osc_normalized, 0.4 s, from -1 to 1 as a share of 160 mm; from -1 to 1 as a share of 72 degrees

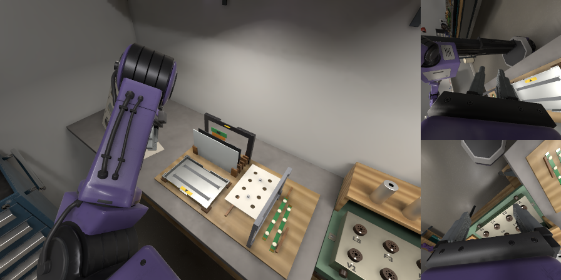R 392 -214 242, 0 1 -100, 46 89 1, 94. L 316 501 268, -60 -54 -60, 48 36 -80, 28. Base. Camera 112 56 700, 55 50 -67, 67 -74 0

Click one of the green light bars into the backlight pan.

[0.040, -0.276, -0.003, -0.003, -0.002, -0.071, -1.00, 0.173, -0.531, 0.083, -0.242, -0.038, -0.314, 0.41, 0.000, 0.000, 0.000]
